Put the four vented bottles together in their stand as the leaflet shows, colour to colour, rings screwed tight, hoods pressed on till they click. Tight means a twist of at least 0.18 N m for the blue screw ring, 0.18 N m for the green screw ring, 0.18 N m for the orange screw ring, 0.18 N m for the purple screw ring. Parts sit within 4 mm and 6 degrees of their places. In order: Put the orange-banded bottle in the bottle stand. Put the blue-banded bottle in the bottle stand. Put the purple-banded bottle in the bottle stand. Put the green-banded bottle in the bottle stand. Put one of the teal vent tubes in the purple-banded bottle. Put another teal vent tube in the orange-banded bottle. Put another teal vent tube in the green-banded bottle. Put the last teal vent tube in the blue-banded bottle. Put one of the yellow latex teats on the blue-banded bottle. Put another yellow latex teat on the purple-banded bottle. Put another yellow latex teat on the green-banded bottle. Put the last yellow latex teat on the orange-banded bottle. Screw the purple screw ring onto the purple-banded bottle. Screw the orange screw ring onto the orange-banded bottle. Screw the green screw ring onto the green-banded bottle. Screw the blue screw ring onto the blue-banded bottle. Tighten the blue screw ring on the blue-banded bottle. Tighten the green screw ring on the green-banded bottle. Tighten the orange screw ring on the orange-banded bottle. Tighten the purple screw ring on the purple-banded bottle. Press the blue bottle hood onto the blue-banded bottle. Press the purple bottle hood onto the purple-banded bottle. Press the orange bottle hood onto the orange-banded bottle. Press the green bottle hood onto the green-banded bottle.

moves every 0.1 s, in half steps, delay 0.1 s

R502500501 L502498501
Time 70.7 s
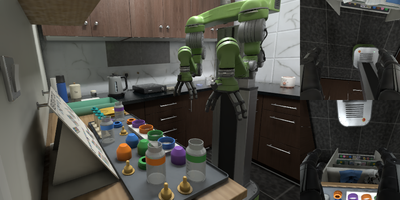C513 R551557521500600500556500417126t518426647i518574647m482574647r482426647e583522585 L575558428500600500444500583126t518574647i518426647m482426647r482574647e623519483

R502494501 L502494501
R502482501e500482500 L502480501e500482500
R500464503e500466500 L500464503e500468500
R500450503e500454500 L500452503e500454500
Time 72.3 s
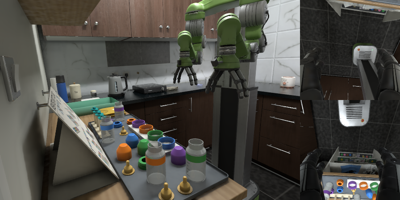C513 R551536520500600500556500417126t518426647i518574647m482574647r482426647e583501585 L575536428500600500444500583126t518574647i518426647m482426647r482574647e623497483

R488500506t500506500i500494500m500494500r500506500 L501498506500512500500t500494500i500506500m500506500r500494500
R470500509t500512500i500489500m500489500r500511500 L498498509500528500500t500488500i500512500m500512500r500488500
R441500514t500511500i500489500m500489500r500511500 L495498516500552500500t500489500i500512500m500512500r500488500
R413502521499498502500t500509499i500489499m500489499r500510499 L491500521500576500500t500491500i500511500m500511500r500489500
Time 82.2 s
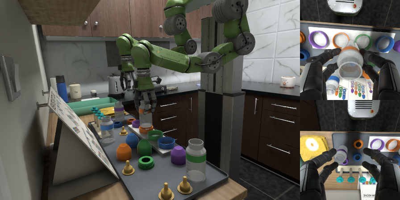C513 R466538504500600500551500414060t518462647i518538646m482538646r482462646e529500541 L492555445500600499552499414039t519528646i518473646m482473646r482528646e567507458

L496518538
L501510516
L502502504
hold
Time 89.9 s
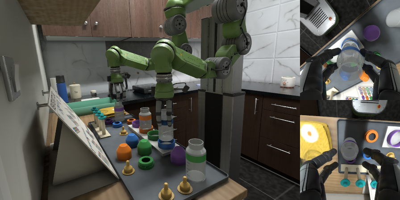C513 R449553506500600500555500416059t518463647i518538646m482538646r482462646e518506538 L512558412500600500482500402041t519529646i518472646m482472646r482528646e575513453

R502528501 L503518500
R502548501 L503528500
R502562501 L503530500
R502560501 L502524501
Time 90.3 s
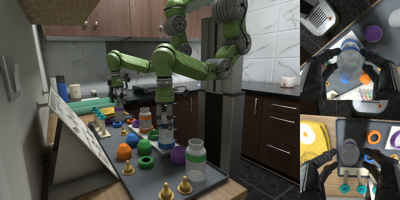C513 R449562506500600500555500416059t518463647i518538646m482538646r482462646e519510538 L512563411500600500482500402041t519529646i518472646m482472646r482528646e576515453

R502544501 L502516501
R502526501t500506500i500495500m500495500r500505500 L502510501t500496499i500506499m500505499r500494499
R502514501t500511500i500489500m500489500r500511500 L502504501t500500499i500501500m500501500r500499500
R503508502t500512500i500488500m500488500r500512500 Lt500501500i500499500m500499500r500501500
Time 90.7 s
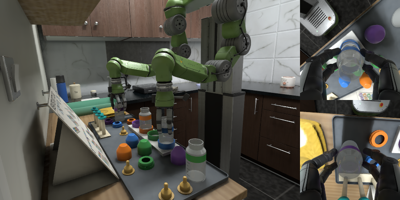C513 R449569506500600500555500416050t518468647i518534646m482534646r482466647e519513538 L512566411500600500482500402042t519530646i518471646m482471646r482529646e576516453

R502502501t500506500i500489500m500489500r500511500 Lt500501500i500498500m500498500r500502500
Rt500502499i500499500m500498500r500501500 L502494501t500502500i500498500m500498500r500502500
Rt500506498i500493498m500493498r500506498 L502480501t500503500i500497500m500497500r500502500
R504494498t500511496i500488496m500487496r500512496 L502458501t500505500i500494500m500495500r500505500
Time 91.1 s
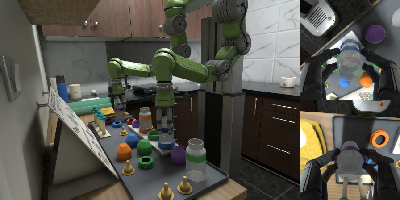C513 R449569506500600500555500416043t519471647i518530647m482530647r482470647e519513538 L512564411500600500482500402047t519532646i518469646m482469646r482531646e576515453

R506480495500498500500t500512497i500484496m500484496r500515496 L502434501i500494500m500494500r500506500
R515460484500490500500i500485496 L503430500t500503500
R531444466500478500500 L504442495t500502501m500497501
R553448442500466500500 L511464483
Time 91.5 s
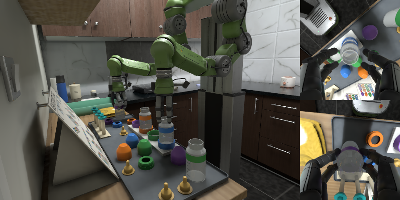C513 R452562503500600500561500421040t519472646i518529646m482529646r482472646e520511537 L512551411500600500482500402057t519537646i518463646m482463646r482537646e575509452

R569464422500454500500 L518484461
R580484407500448500500 L529496434500498500500
R582494402498444499500 L539500408500496500500
R578500406498446499500 L545500393
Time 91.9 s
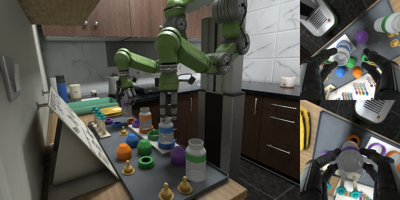C513 R467558485499600500585501447040t519472646i518529646m482529646r482472646e525509534 L518549398500600500483500401058t519537647i518463646m482462647r482537646e573508447

R571500416498450499500 L549498386
R558500436500462497500 L548498390498498499500
R540498458500474497500 L545500400497496500500
R522498479498486499500 L535506423
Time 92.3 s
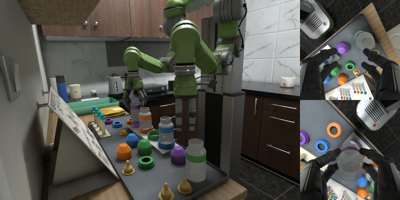C513 R479558470500600501596500474040t519472646i518529646m482529646r482472646e527509530 L527550375500600501485501401058t519537647i518463646m482462647r482537646e571507435

R511500493 L524516450497498500500
L512516474
hold
R499498504
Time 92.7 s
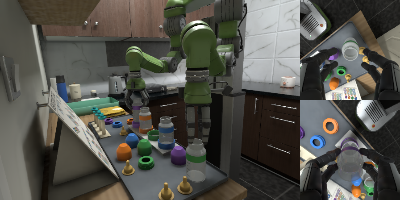C513 R481558469500600500597500476040t519472646i518529646m482529646r482472646e527509529 L530553368500600501486501401058t519537647i518463646m482462647r482537646e571508431

hold
hold
hold
hold
R499498504
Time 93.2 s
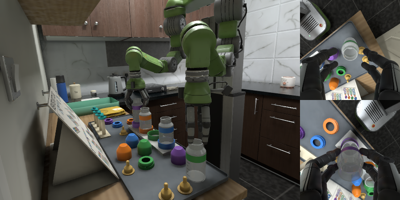C513 R480558469500600500597500476040t519472646i518529646m482529646r482472646e527509529 L530553368500600500486500401058t519537647i518463646m482462647r482537646e571508431

hold
hold
hold
R503512502 L500518503
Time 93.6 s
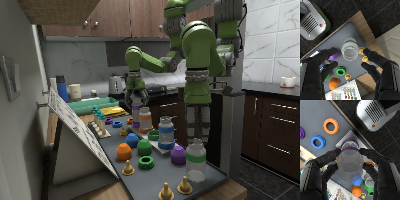C513 R480558469500600500597500476040t519472646i518529646m482529646r482472646e527509529 L530553368500600500486500401058t519537647i518463646m482462647r482537646e571508431

R502526501 L500540503
R502530501 L500558503
R500526503 L500562503
R500520503 L500552503
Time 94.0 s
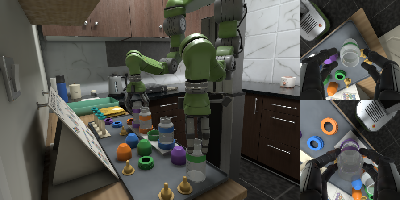C513 R480564469500600500597500476040t519472646i518529646m482529646r482472646e527511530 L530564368500600501486501401058t519537647i518463646m482462647r482537646e571513432

R500514503t500508498i500489497m500488497r500510497 L500534503t500497500i500503500m500503500r500498501
R500508503t500503499i500496499m500496499r500503499 L502520504t500492500i500508500m500509500r500492501
Rt500499500i500501500m500501500r500499500 L502510504t500488500i500512500m500512500r500488500
R502502504t500499500i500501500m500501500r500499500 Lt500489500i500511500m500512500r500488500
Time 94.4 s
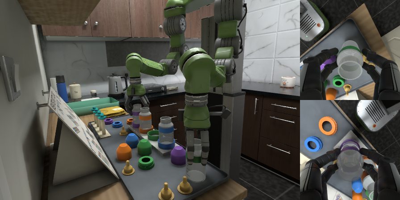C513 R480565469500600500597500476042t519471646i518530646m482530646r482471646e528512530 L530569368500600500486500401044t519530647i518469646m482469647r482531647e572515433

R502500504t500498500i500502500m500502500r500498500 Lt500497499i500505499m500505499r500495499
R500486503t500498500i500502500m500502500r500498500 Lt500494498i500510498m500510497r500491498
R502466501t500494500i500506500m500506500r500495500 L500498503t500490497i500515496m500516495r500486496
R502438501m500505500r500495500 L496484505i500514496m500515496r500486496
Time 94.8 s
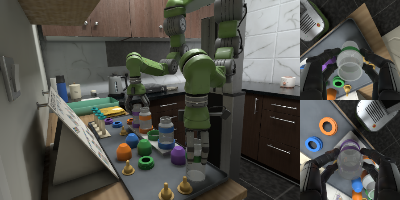C513 R480563469500600500597500476049t519468646i518533646m482533646r482468646e528511530 L530569368500600500486500401040t519529647i518472646m482472647r482529647e572515433

R500420503i500503500m500503500 L487464510m500514496
R498426503 L464440523500502500500
R489448507500504500500t499499500 L438428538500504500500
R465474516500512500500 L410440554500506500500
